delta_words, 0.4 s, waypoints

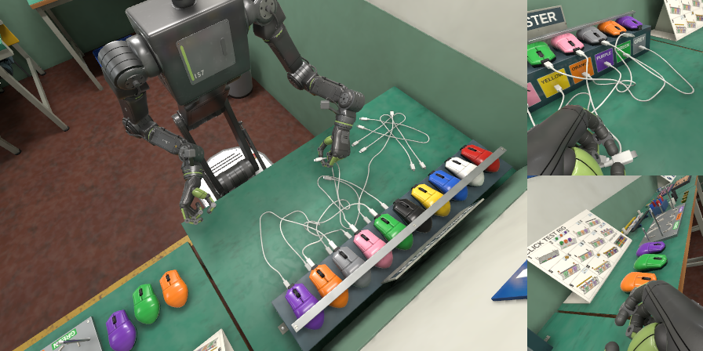R -214 749 267, 67 35 -65, -70 1 -72, 10, tips 17 29 107, 18 65 108, 6 43 74, -10 40 66, -22 39 59. L 162 785 487, -50 86 -10, -20 0 98, 3, tips 18 -33 106, 19 -56 108, 6 -45 62, -10 -43 55, -22 -42 51. Base. Camera 855, -5 87 48, 100 5 0

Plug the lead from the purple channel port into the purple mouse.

R down 1 near 1 tipaway 0 open 1t500499499i500500500m500500500r500500500l500500500 L right 52 up 19 away 10 ccw 30 close 3t500492495i502513493m500501501r500500500l501501501 B500501500
